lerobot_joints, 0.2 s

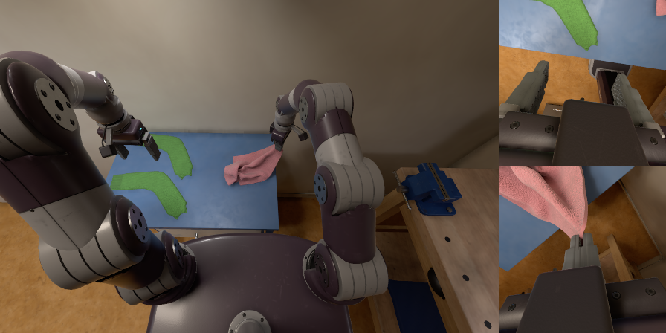R joints -8 48 15 74 0 43 -52, 541 -122 944, 0 0 -100, 87 -50 0, 3. L joints 24 5 14 108 0 53 -26, 367 325 1136, 0 0 -100, -5 -100 0, 86. Torso joints 777. Base. Head 0 58. Camera 10 1 1638, 53 0 -85, 0 -100 0
{"right_j1.pos": -7.8, "right_j2.pos": 48.5, "right_j3.pos": 15.3, "right_j4.pos": 73.7, "right_j5.pos": 0.2, "right_j6.pos": 42.6, "right_j7.pos": -52.5, "right_grip.pos": 4, "left_j1.pos": 23.8, "left_j2.pos": 5.2, "left_j3.pos": 13.9, "left_j4.pos": 108.4, "left_j5.pos": 0.0, "left_j6.pos": 52.6, "left_j7.pos": -26.4, "left_grip.pos": 91, "t1.pos": 776.9, "forward.pos": 0.0, "left.pos": 0.0, "turn_left.pos": 0.0, "pan.pos": 0.0, "tilt.pos": 58.0}

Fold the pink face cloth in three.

{"right_j1.pos": -7.8, "right_j2.pos": 48.6, "right_j3.pos": 15.3, "right_j4.pos": 73.6, "right_j5.pos": 0.2, "right_j6.pos": 42.7, "right_j7.pos": -52.5, "right_grip.pos": 6, "left_j1.pos": 15.6, "left_j2.pos": 10.9, "left_j3.pos": 16.8, "left_j4.pos": 106.3, "left_j5.pos": 0.0, "left_j6.pos": 46.2, "left_j7.pos": -30.3, "left_grip.pos": 84, "t1.pos": 776.8, "forward.pos": 0.1, "left.pos": 0.3, "turn_left.pos": 0.0, "pan.pos": 0.1, "tilt.pos": 57.9}
